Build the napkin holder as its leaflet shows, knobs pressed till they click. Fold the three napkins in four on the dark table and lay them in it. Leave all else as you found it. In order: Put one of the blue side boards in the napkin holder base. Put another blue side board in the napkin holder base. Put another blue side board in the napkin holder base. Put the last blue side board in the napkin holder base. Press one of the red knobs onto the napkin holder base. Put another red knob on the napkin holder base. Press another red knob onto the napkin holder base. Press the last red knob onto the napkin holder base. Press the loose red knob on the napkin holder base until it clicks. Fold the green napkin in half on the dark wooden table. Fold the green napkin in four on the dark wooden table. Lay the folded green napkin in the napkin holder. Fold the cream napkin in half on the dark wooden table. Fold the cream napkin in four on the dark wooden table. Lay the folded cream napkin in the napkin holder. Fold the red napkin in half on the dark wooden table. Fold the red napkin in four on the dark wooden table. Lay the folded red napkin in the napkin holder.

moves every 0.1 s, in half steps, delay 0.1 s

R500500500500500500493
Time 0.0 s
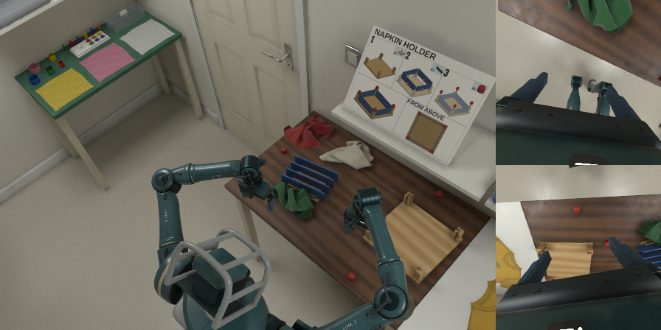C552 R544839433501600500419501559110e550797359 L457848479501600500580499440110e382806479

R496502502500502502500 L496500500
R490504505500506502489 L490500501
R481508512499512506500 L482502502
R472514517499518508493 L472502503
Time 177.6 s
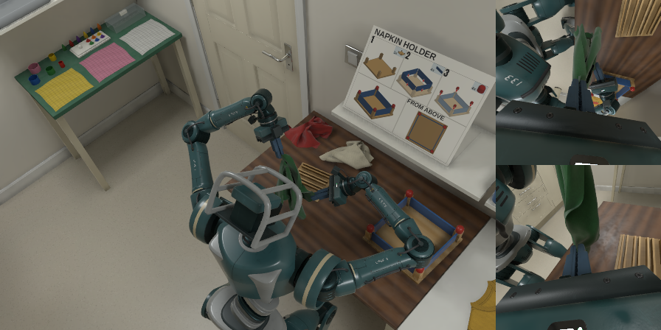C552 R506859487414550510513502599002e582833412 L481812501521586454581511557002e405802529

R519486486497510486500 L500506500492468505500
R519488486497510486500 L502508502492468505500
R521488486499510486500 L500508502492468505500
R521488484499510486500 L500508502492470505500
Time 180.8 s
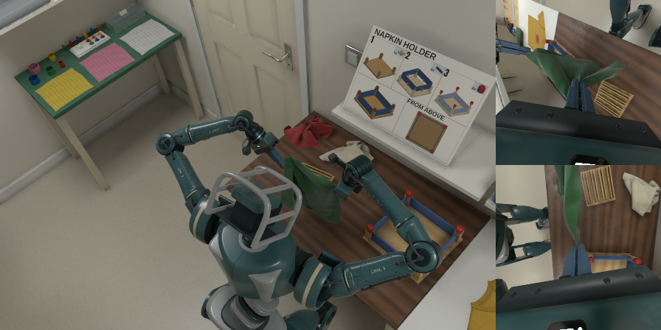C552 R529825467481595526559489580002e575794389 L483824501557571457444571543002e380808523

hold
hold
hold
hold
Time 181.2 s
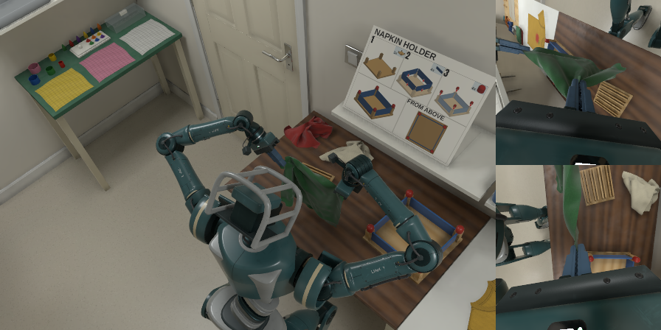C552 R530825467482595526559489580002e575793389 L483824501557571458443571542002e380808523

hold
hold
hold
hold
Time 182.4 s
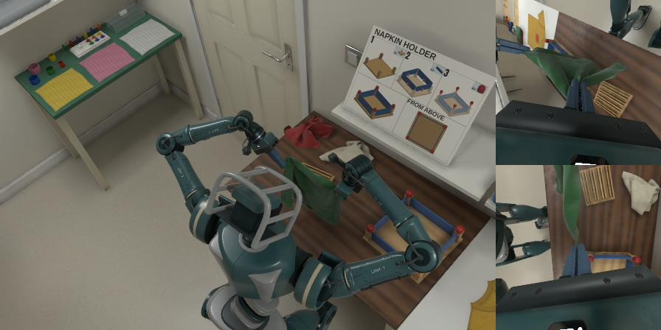C552 R530825467482595526559489580002e575793389 L483824501557571458443571542002e380808523

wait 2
L500500500502502500500
L500500500502504502500
L498500500506508501500
R500498500498500498500 L498500500508512501500
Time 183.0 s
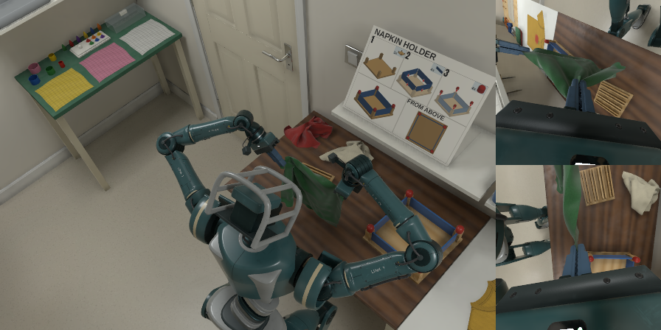C552 R530825467482595526559489580002e575793389 L483824501556571458444570544002e381808523

R500498498 L498500500510516503500
L498500498512520503500
R502498500498500498500 L498500498514524503500
R502498500498500496500 L496500500517526504500
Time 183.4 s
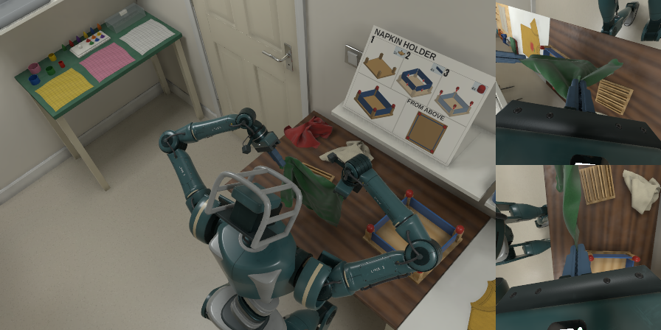C552 R530825467483595525559490580002e575793390 L483824501550575457448565555002e384806524

R500498500498502496500 L496500500519528504500
R502498498498502496500 L498500500519528504500
L498500500519526504490
R500500500498500498500 L498500500519528504500e524478500
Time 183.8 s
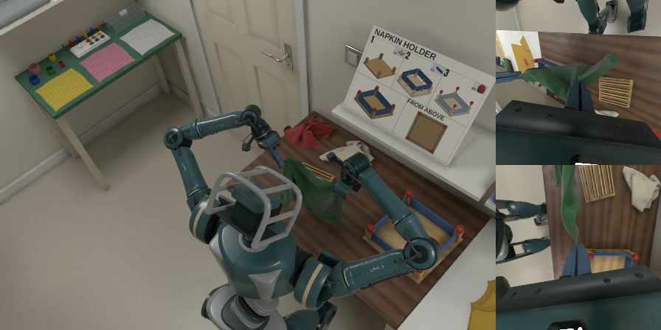C552 R530824467486596523559490580002e574792391 L482824501539582458460556572002e389803526

R500500500498500496500 L496500500517528504500
R500498500498500496500 L496500500517526504500
R500498500498500496500 L496500502518526502500
R502498498 L498498502518528502500
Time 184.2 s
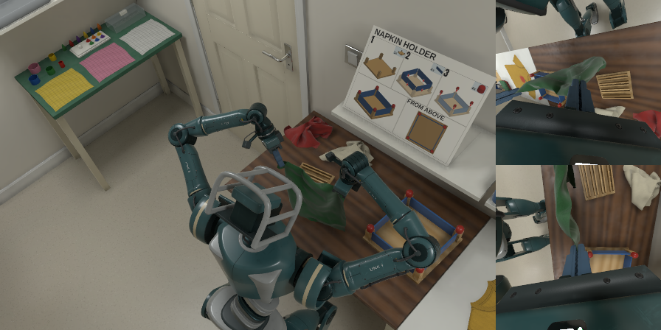C552 R530824467488597522559490580002e574791392 L481824501528588463474545586002e394800526

R502498498498502498500 L498498502519528504500
R502498500498502498500 L498498500519528504500
R500500500498500496500 L498498502519528504500
R500500500498500496500 L496498502517526504500
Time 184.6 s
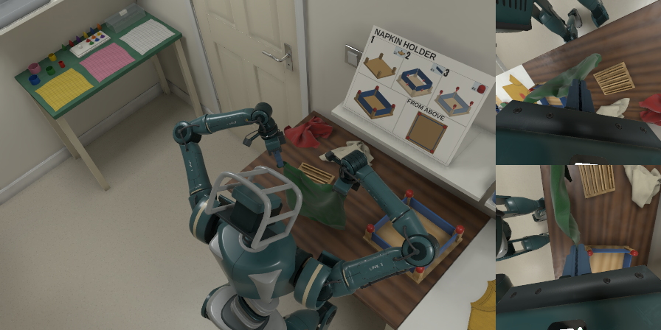C552 R530824466490597520559490580002e573790392 L481824501519594470492532595002e399797526

R500498500498500496500 L498500502517526504500
R502498500 L498500504518528502500
R502498498498500498500 L498498504518528502500
R502498498498502496500 L498498502519526504500
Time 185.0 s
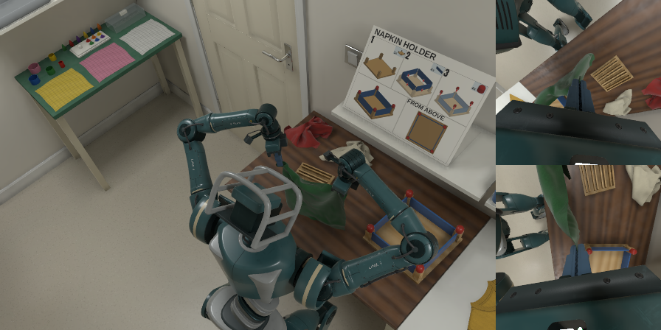C552 R530823466492598518559490580002e573789393 L480824502512597480511519598002e404795526

R500498500498502496500 L498498502517526504500e515484492
R500498500498500496500 L498498502517528504500
L498498504519528504500
R500498500498500498500 L500498504519528504500
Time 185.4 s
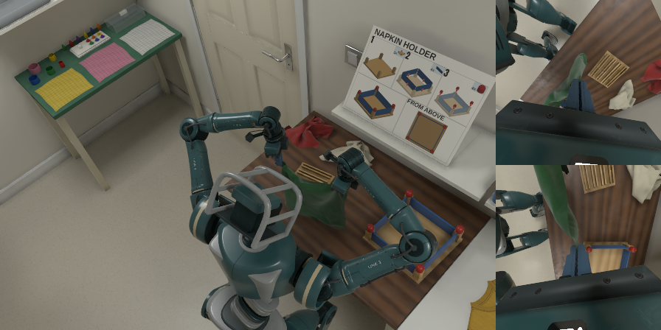C552 R531823466494598517559490580002e572788394 L480823502506599491530507595002e407792524

R500498500498500496500 L500498504516526502500
L498496504516524502500
R502500498498502498500 L498496502514522503500
R502500498498502498500 L500498500512520503500
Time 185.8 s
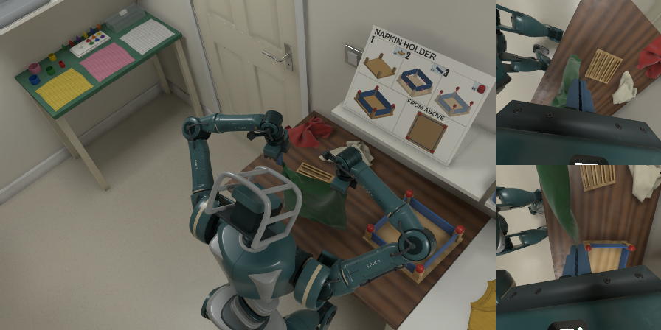C552 R531823466496599515559490580002e571787395 L480823503503600501546497589002e410790524

L500500502508514503500
R500498500 L500500502506510501500
L502498502504506500500
L500500500502504500500
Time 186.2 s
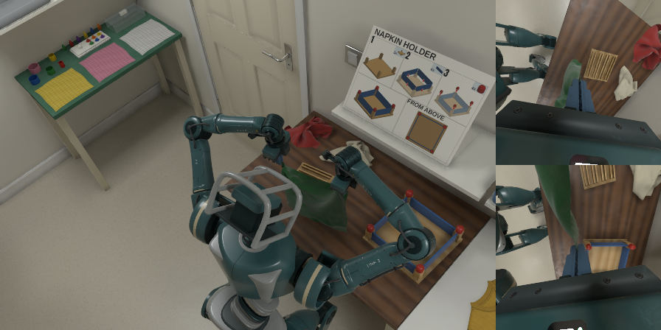C552 R531823466497599514559490580002e571787395 L480823504502599510558491581002e411789523

L500500500
hold
hold
hold
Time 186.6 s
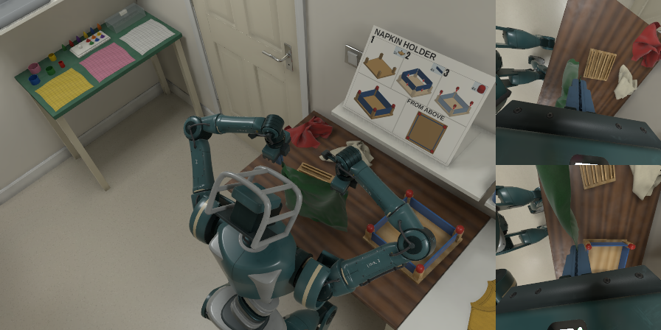C552 R531822466497599514559490580002e571787395 L480823504502599511559490580002e411789523

hold
hold
hold
hold
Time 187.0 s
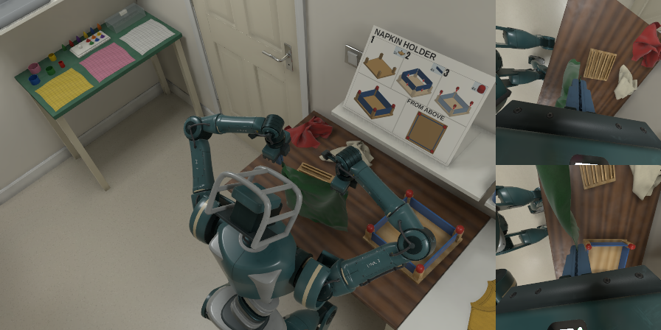C552 R531822466497599514559490580002e571787395 L480823504502599511559490580002e411789523

hold
hold
hold
hold
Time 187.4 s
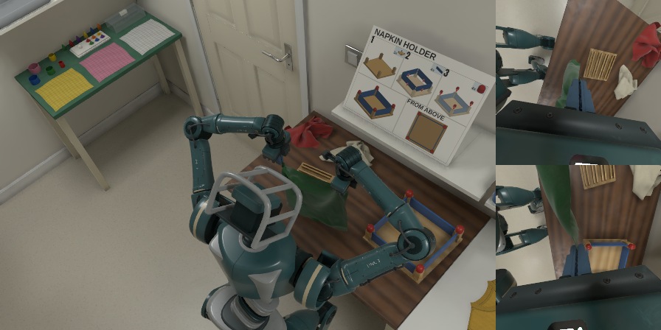C552 R531822466497599514559490580002e571787395 L480823504502599511559490580002e411789523

hold
hold
hold
hold
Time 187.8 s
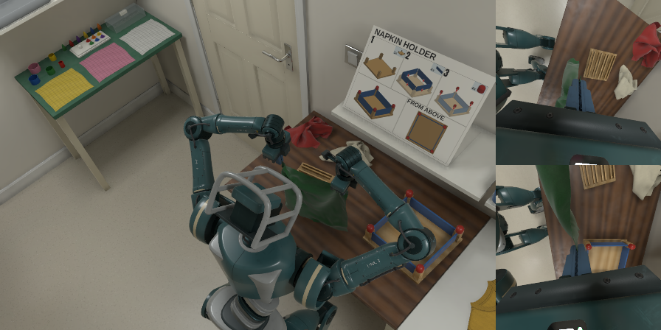C552 R531822466497599514559490580002e571787395 L480823504502599511559490580002e411789523

R502500500498500498500
R504500498 L498500502
R504500498 L496500502
R506500497 L496500502
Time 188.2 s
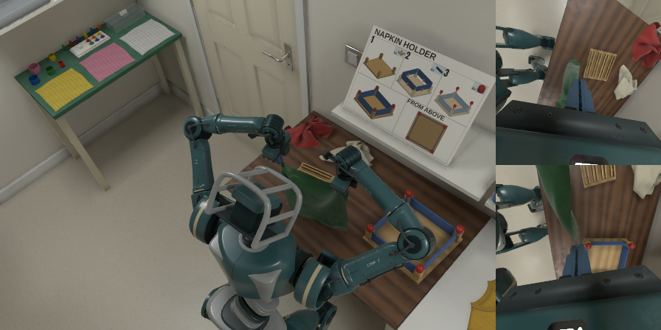C552 R531823465498599513559490580002e571787396 L480823504502599511559490580002e411789523

R506500497 L496500502
R506502497
hold
R502500498
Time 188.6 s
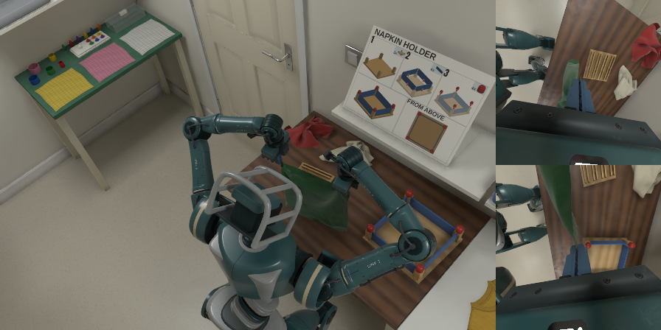C552 R532823465498599513559490580002e571787395 L479823504502599511559490580002e410790523

L498500500
hold
hold
hold
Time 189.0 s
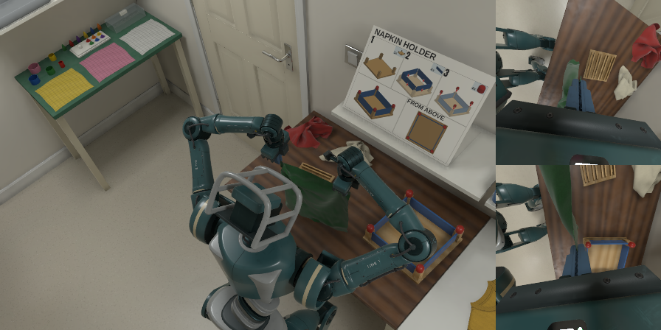C552 R532823465498599513559490580002e571787395 L479823504502599511559490580002e410790523

hold
B496501497
B486506490
L500498498502500500500 B472513479
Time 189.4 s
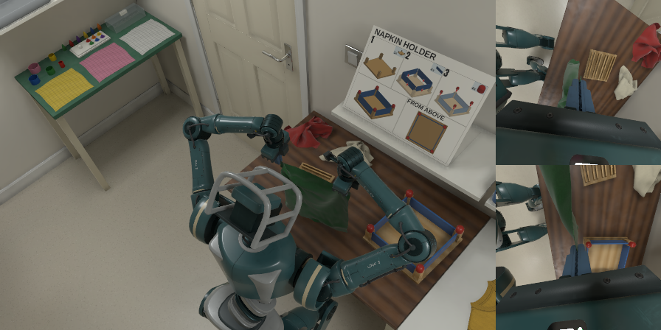C552 R532823464498599513560491580002e571787394 L479823504502599510560490580002e410790523

B460520470
B452524463
L498500500 B449526461
B451525462
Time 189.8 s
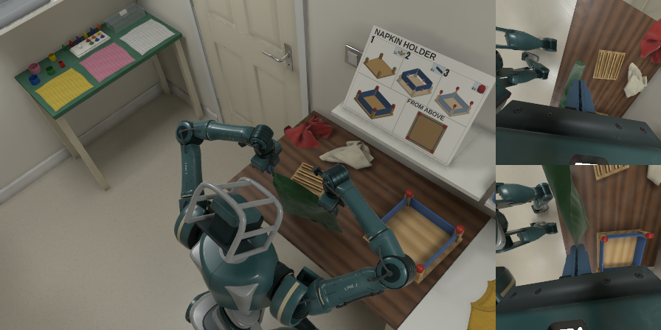C552 R519823447499599514567490574002e554787377 L469822492503599511567490574002e404790519

B457522467
B467516474
B481509485
hold
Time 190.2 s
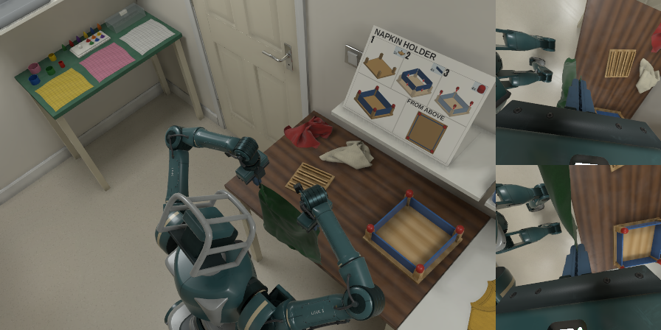C552 R504822433501599514573490567002e530787358 L459822482504599511573489567002e396790514

hold
hold
hold
hold
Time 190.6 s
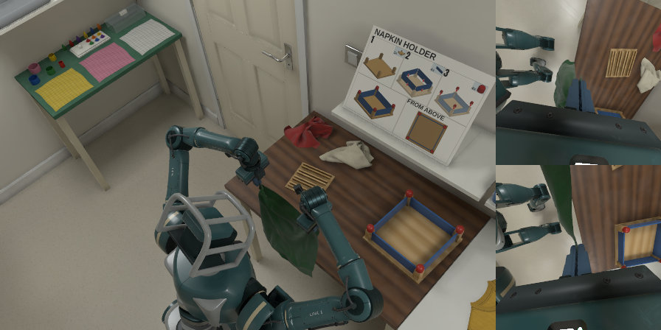C552 R504823433501599513573490567002e529787356 L459823482504599511573490567002e395790514

hold
hold
hold
hold
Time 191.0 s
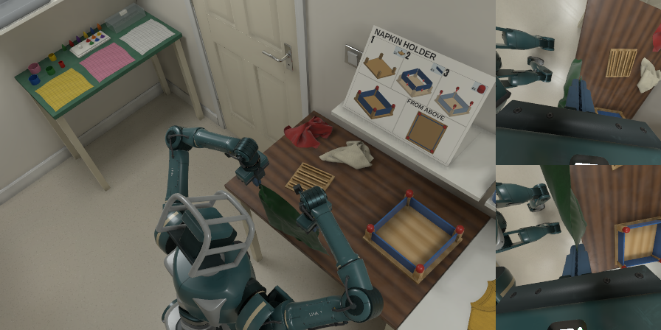C552 R504823433501599514573490567002e529787356 L459823482504599511573490567002e395790514

hold
hold
hold
hold
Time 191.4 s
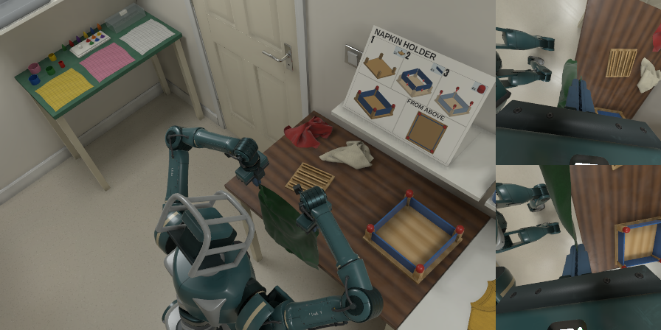C552 R504823433501599514573490567002e529787356 L459823482504599511573490567002e395790514

hold
hold
hold
hold
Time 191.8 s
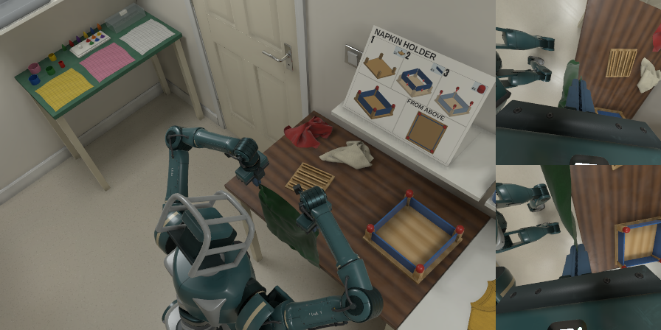C552 R504823433501599514573490567002e529787356 L459822482504599511573490567002e395790514

hold
hold
hold
hold
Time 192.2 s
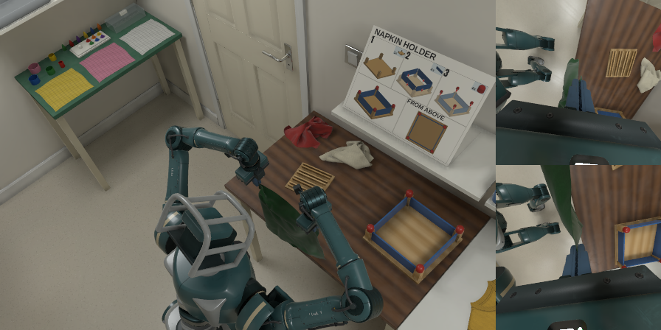C552 R504823433501599514573490567002e529787356 L459823482504599511573490567002e395790514

hold
hold
hold
hold
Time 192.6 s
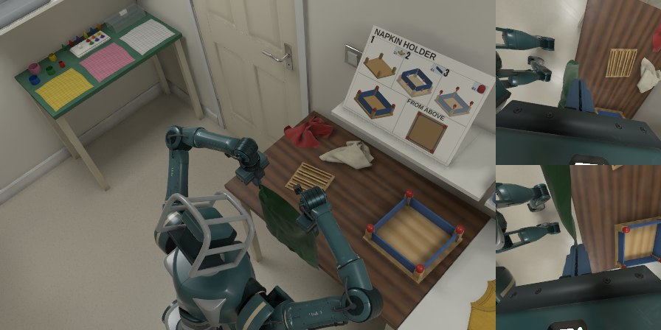C552 R504823433501599514573490567002e529787356 L459823482504599511573490567002e395790514

hold
hold
hold
hold
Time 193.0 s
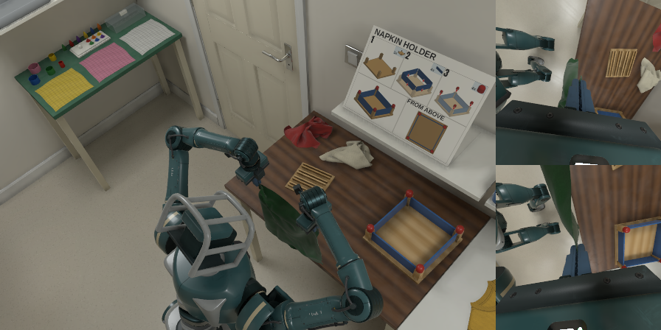C552 R504823433501599514573490567002e529787356 L459823482504599511573490567002e395790514

hold
hold
hold
hold
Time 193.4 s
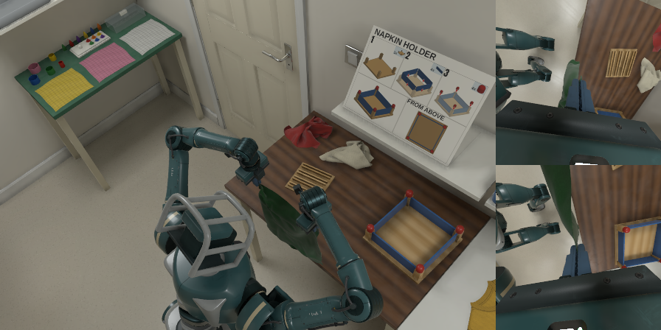C552 R504823433501599514573490567002e529787356 L459823482504599511573490567002e395790514

hold
hold
hold
hold
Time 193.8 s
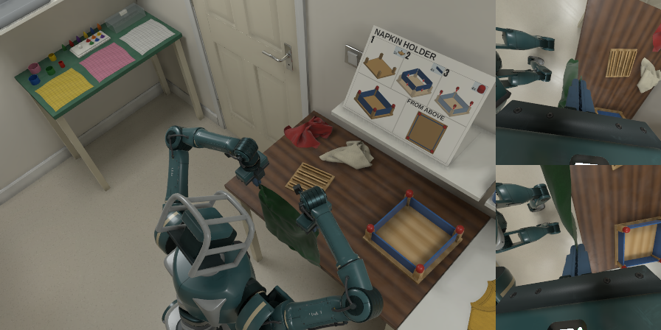C552 R504823433501599514573490567002e529787356 L459823482504599511573490567002e395790514

hold
hold
hold
hold
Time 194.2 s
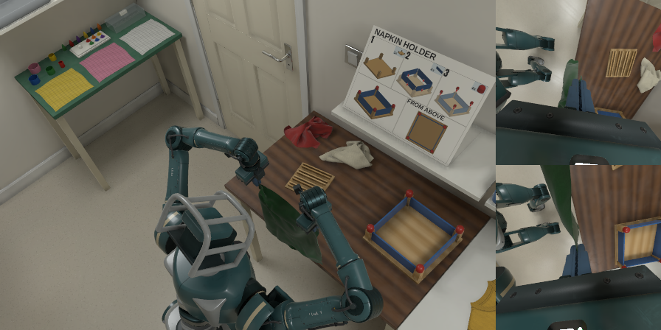C552 R504823433501599514573490567002e529787356 L459823482504599511573490567002e395790514

hold
hold
hold
hold
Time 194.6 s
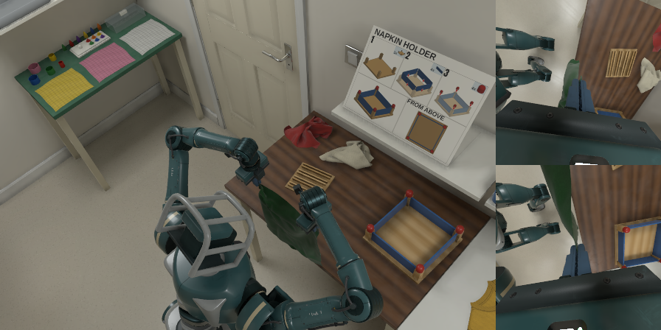C552 R504823433501599514573490567002e529787356 L459823482504599511573490567002e395790514

hold
hold
hold
hold
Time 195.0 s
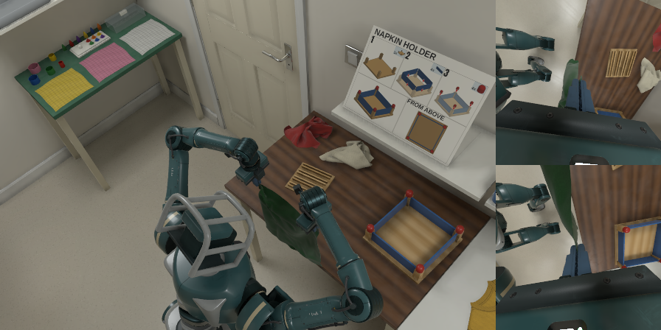C552 R504823433501599514573490567002e529787356 L459823482504599511573490567002e395790514

hold
hold
R498502498 L498502498
R496502496 L496502496
R493502493498500500500 L493504495498500500500
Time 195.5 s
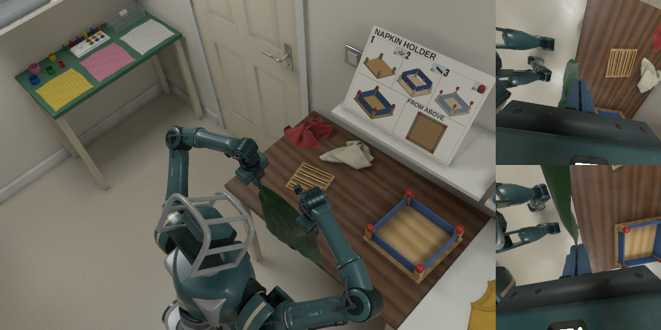C552 R504823433501599514573490567002e529787356 L459823482504599511573490567002e395790514

R493504491496500498500 L491506493
R489508487496500498500 L487508489496500500500
R486510485494500499500 L485508487
R484510483494502499500 L482512486496502500500
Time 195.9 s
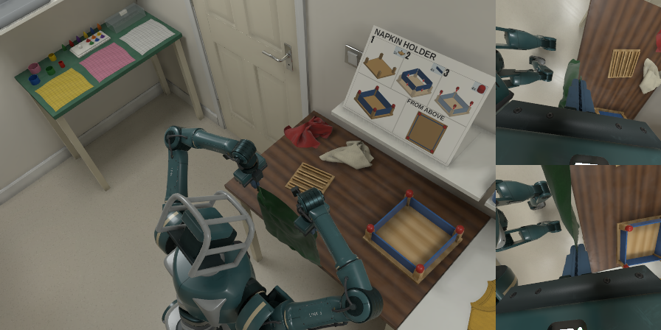C552 R503824431501599512573491568002e528787356 L457824481504599510573490567002e394790514

R484514483494502499500 L481516486494502501500
R484520483494500499500 L481522486494500501500
R484524483494500499500 L482526486496500500500
R486528485494500501500 L485528487496500500500
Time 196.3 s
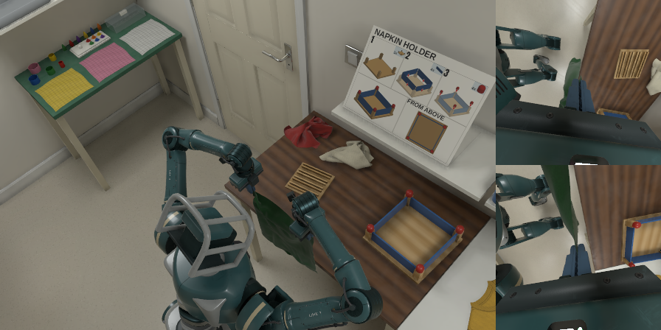C552 R499827427503600507573493567002e528787356 L453827477504600506574493567002e391792516

R489530487 L487532489496500502500
R491536491496500500500 L491536491496500502500
R495540494496500500500e504504502 L493538495
R496542496 L496542498498500500500
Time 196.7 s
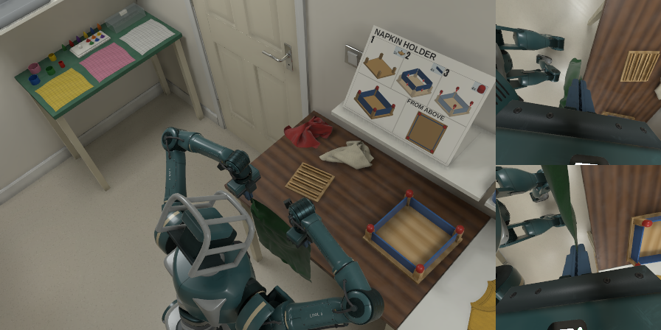C552 R496834424503600504573495568002e529789356 L450834475503600503574496568002e390795517

R498542498498500502500 L498544498496500502500
R500546500 L500546498e501514506
R502546502498500502500 L500544500
R504542502 L502542504498502500500
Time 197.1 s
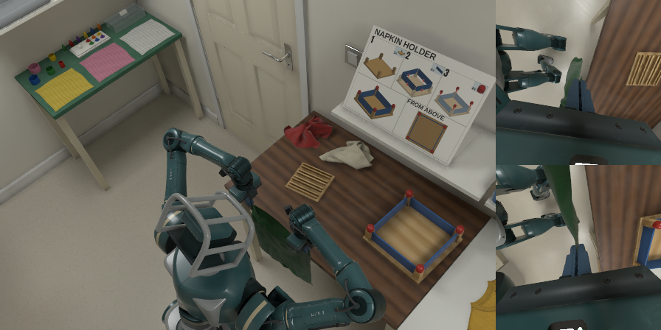C552 R496843424502600502573498568002e531791356 L450844474502600501573498568002e390799519

R507540505498502502500 L505542506498502502500
R509540509 L509538509
R513536513 L513536511
R518532514 L516534515
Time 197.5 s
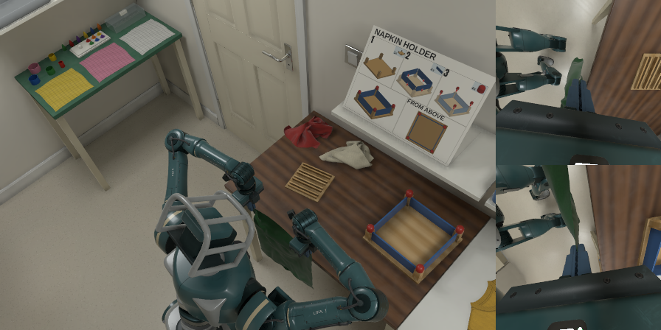C552 R497852425500600500574500567002e533795358 L451853476501600501574499567002e391803521

R520530518500500500500e503508512 L520530518498500500500
R522528520 L524526522
R526524523 L525524526500500500500
R529522525 L527522525
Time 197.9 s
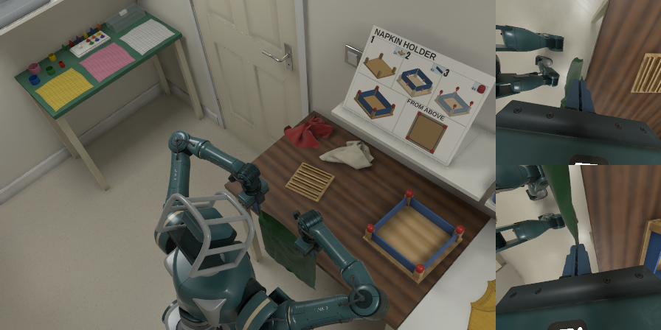C552 R501859429500600500574500568002e534797361 L455859479500600500574500567002e393807522

R531522527 L529522527e514506501
R531522527500500500500 L531522527
R531522527 L531520529
R531522527 L531520529
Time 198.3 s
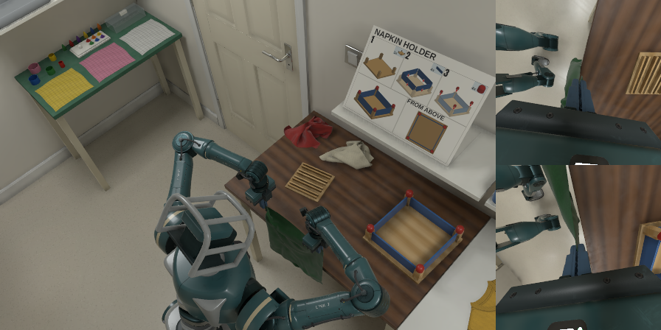C552 R508863434500600500574500568002e536800365 L461864485500600500574500568002e396809522

R531520529 L529520529
R531518529 L529520527
R531518529 L531520529
R531518527 L533518529
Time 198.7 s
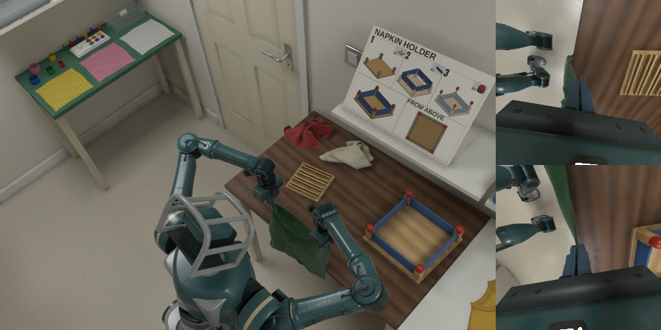C552 R514868441500600500574500568002e537803369 L468868491500600500574500568002e399812523

R531518527e500506522 L531518529
R533518529 L531518529502500500500
R533518529 L531518529
R533518529 L531518529
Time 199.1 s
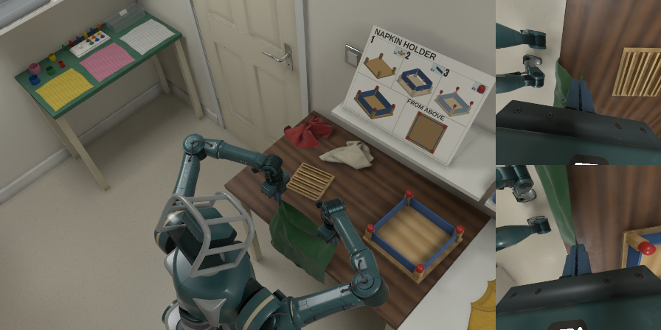C552 R520871446500600500574500568002e537805374 L474872497500600500574500568002e404814523

R531516529 L531516529
R529516527 L531516527
R531514527 L531514527
R531514527 L529514527
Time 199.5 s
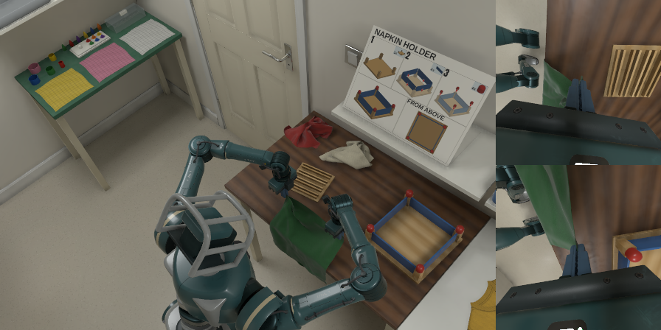C552 R528875453500600500574500568002e538808379 L481876504500600500574500568002e409817522

R529512525 L529514527e521504494
R529512525 L529512527e525500491
R529510525 L529508525
R529510525 L527508525
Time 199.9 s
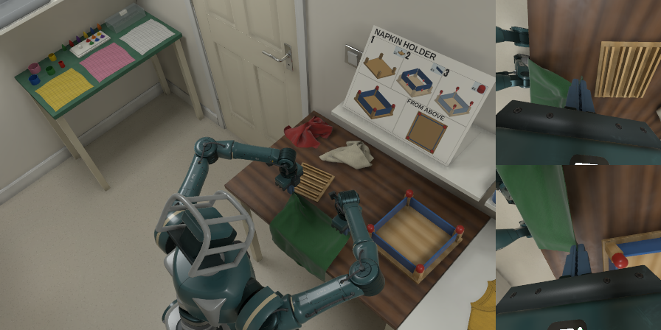C552 R534878459500600500574500568002e537811384 L488879509500600500574500568002e414818520

R526508523 L527508525
R526508523 L527508525
R526508523 L526508523
R526508523 L524508524
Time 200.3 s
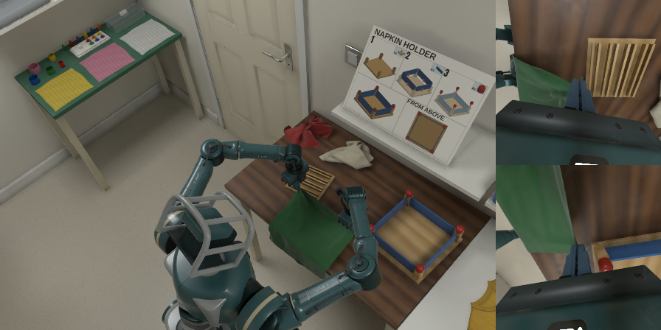C552 R540880464500600500574500568002e536814389 L494881515500600500574500568002e419820519

R524508522 L522508522
R520508520 L520506520
R518504516 L518506516
R515504513 L516504515
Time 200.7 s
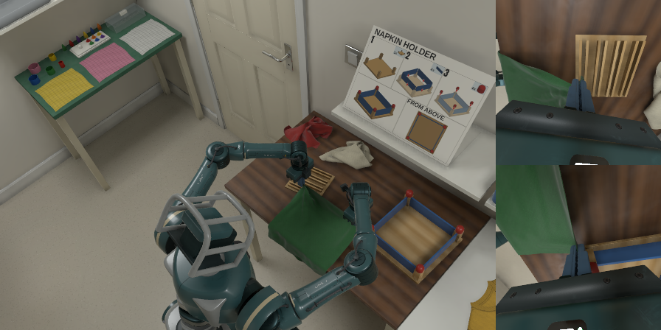C552 R545882468500600500574500568002e535816395 L498882519500600500574500568002e424822517

R513504511 L513504511
R509504509 L509502507
R507502505 L507502507
R504500504
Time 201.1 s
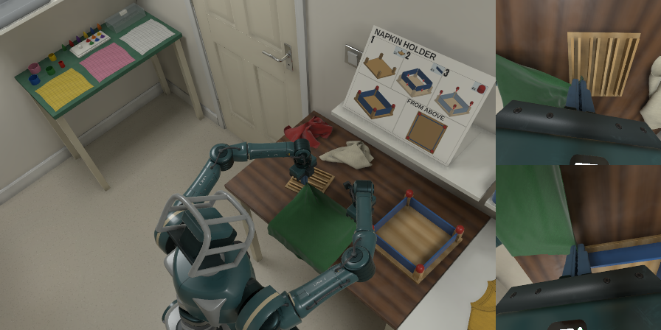C552 R548883471500600501574500568002e534818398 L502883522500600500574500568002e427823515

hold
hold
hold
hold
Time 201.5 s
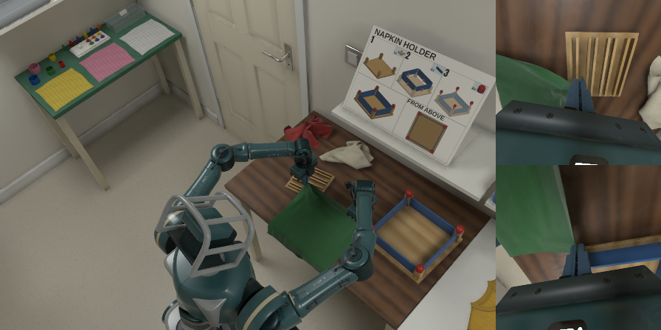C552 R548883472500600501574500568002e534818398 L502883523501600500574500568002e427823515

hold
R502500502 L502500502
hold
hold
